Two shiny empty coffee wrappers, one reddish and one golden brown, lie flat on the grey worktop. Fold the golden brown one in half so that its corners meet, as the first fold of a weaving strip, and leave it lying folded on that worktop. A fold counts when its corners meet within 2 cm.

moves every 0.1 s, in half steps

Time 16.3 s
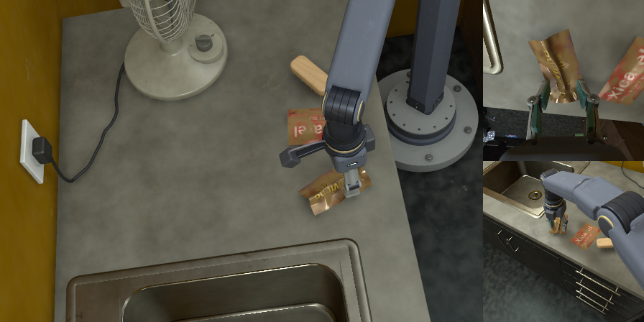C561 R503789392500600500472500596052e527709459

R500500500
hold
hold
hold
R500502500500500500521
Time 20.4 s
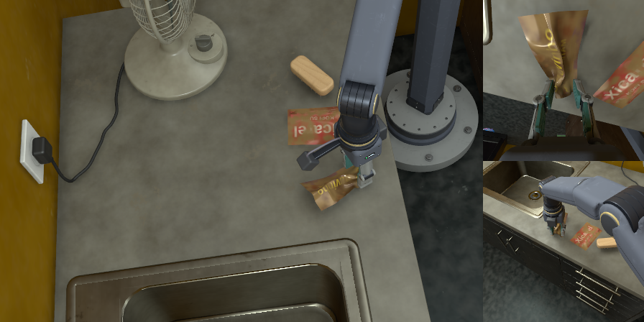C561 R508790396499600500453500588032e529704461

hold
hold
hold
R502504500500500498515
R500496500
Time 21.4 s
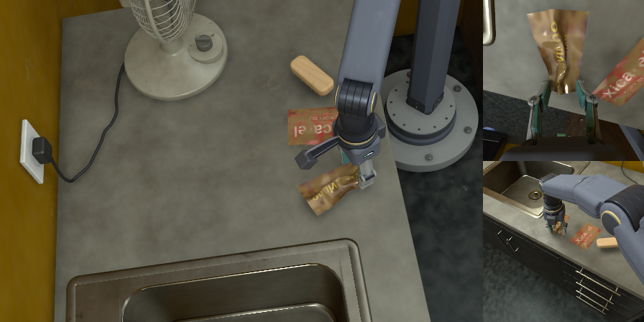C561 R507789395500600500453500588050e529703461

R500500500
hold
hold
R498500500500500500516
R491506496
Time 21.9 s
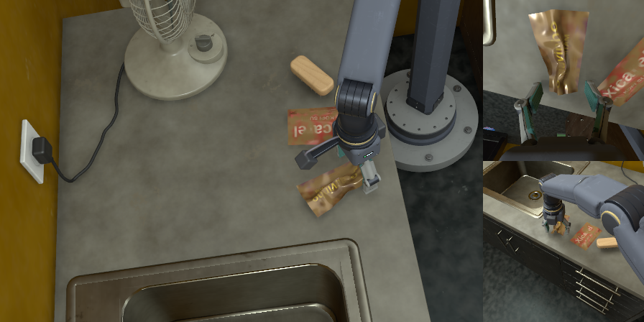C561 R507789395500600500453500588075e529703461

R485514491500500500517
R483514491
R485510493
hold
R498502498
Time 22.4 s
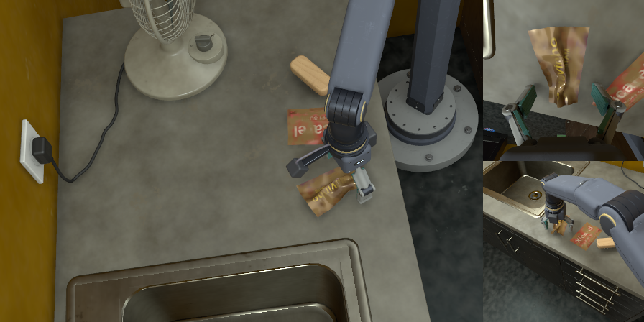C561 R504791394500600500453500588092e527708459

hold
hold
R481500491
R461498479500500500493
R454498475
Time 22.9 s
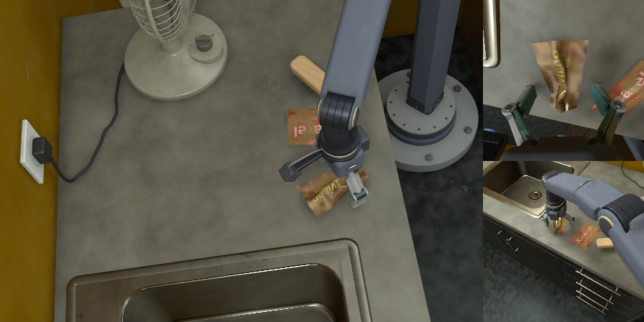C561 R499791391500600500453500588092e524713458

R456498476500500500489
R467502482
R477508490
R489510494
R496512497500500500492
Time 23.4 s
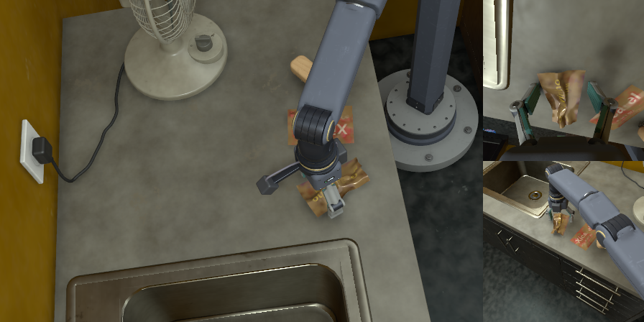C561 R491792387500600500453500588081e520731456

hold
R498504500500500500491
hold
R500504500500500500490
R500504500
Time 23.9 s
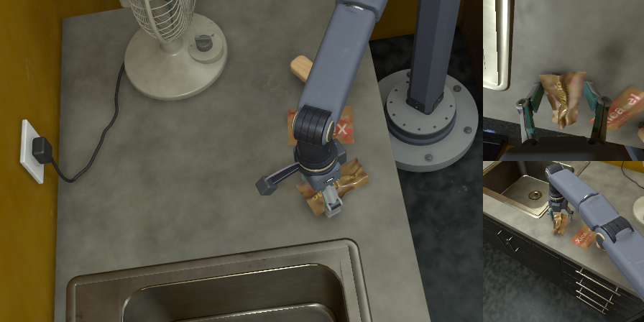C561 R491792387500600500453500588068e520733456

R500504500500500500490
R500504500500500500490
R500504500500500500490
R502504500500500500490
R502504500500500500490
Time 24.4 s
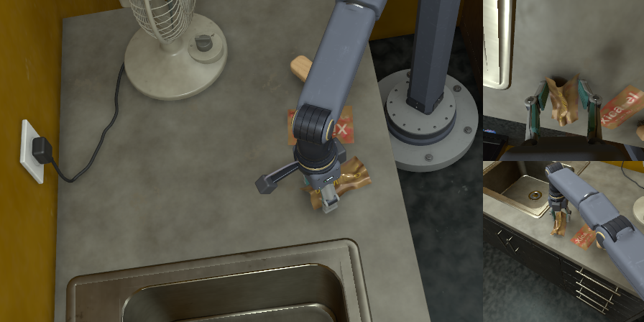C561 R491791387500600500453500588050e520732456

R502504498500500500490
R500504498500500500490
R500502500500500500490
R500502500500500500490
R500500500500500500490
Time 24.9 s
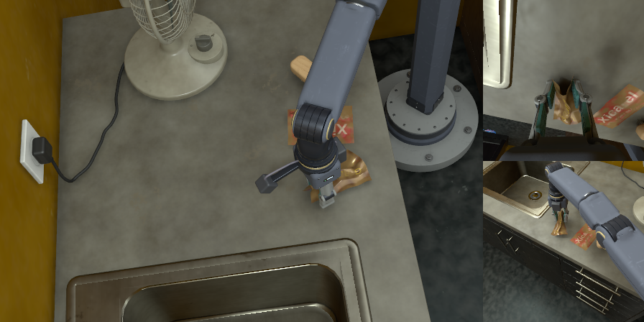C561 R491790387500600500453500588028e520732456

R500500500500500500490
R500500500500500500490
hold
R500498500500500500493
R500498500500500500494
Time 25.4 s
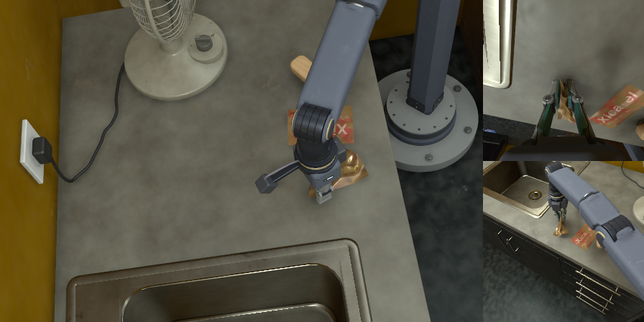C561 R491790387500600500453500588008e520732456

hold
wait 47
R500500500500500500540
R500500500500500500540
R500500500500500500540
R500500500500500500540
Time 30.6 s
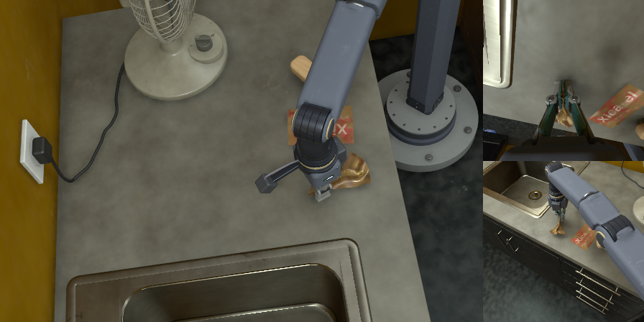C561 R491790387500600500453500588005e520732456

R500500500500500500540
R500500500500500500540
R500500500500500500540
R500500500500500500540
R500500500500500500533
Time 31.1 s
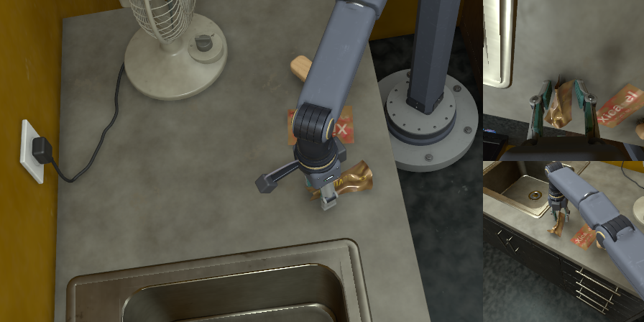C561 R491790387500600500453500588046e520732456

hold
hold
hold
R502502500500500500526
R506506501
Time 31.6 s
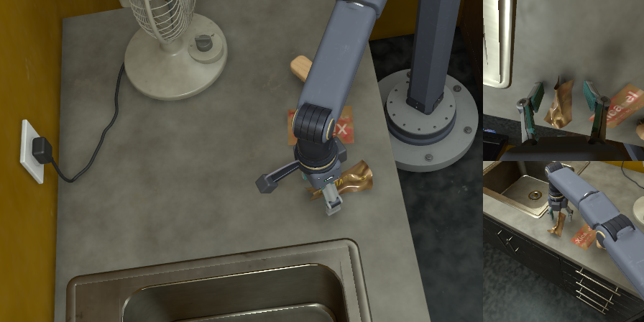C561 R491791387500600500453500588072e520731456

R513506504
R526504513
R539500521
R546500527
R546502527
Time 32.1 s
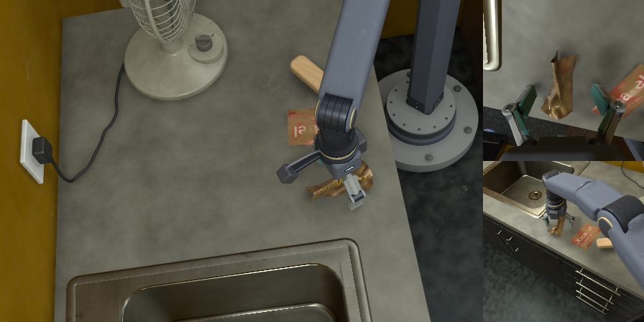C561 R501792392500600500453500588092e525713458

R528502515
R507500505
hold
hold
R509496497494514497493
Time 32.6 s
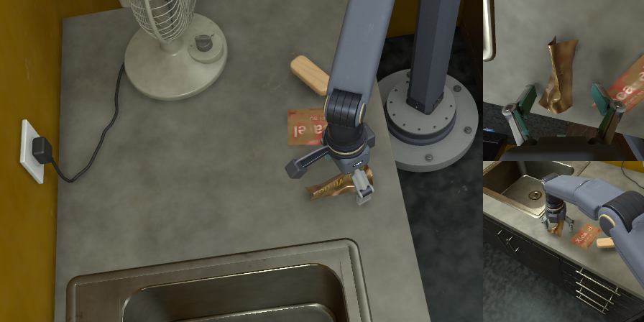C561 R503792393500600500454500589092e527709459

R515494497491528496486
R516492499491534496500
R514494499491532496478
R508502499494518499500
R502508500498506500477
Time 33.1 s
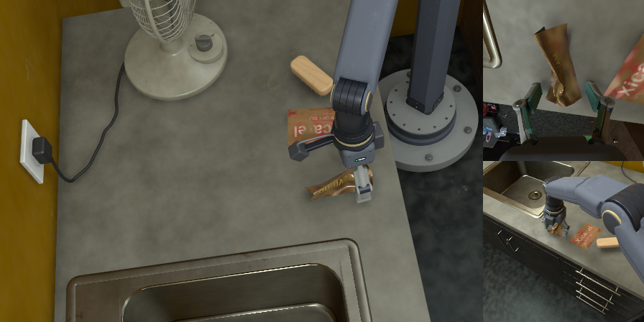C561 R507791393502600491477509597071e529703461

hold
R500502498
R500504498498498500493
R500504498
hold
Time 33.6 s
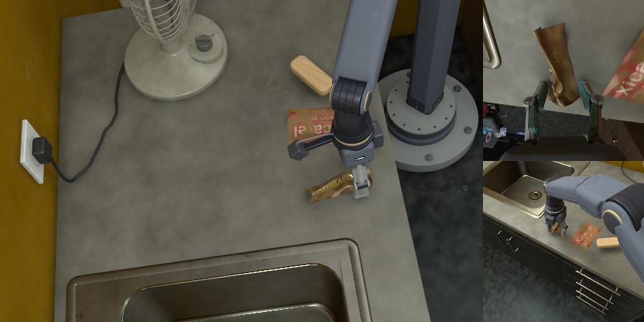C561 R507790393502600492477508597056e529703461

hold
R502506498504500501490
R504508499514500502490
R505508497514500502490
R503506496506500501486
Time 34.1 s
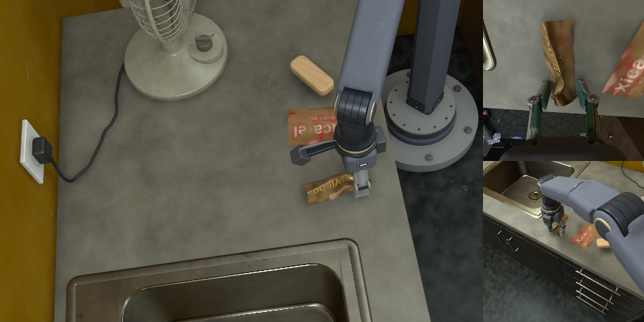C561 R507791393500600500478500597046e530707459

R500502498500500500490
R500500500498498500490
R500498500500498500490
R500498498500500500490
R500498500500500500490
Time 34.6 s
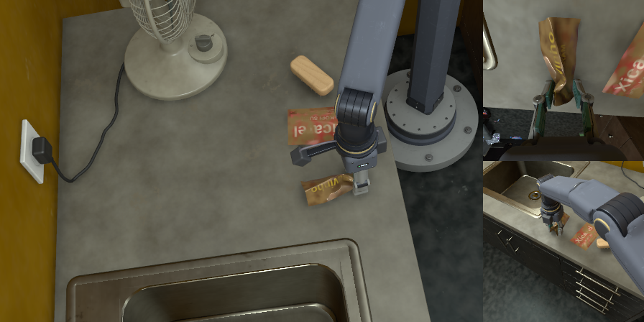C561 R507790393500600500477500597035e530708459

R500498500500500500490
R500500500500500500490
R500500500500500500490
R500500500500500500490
R500500500500500500490
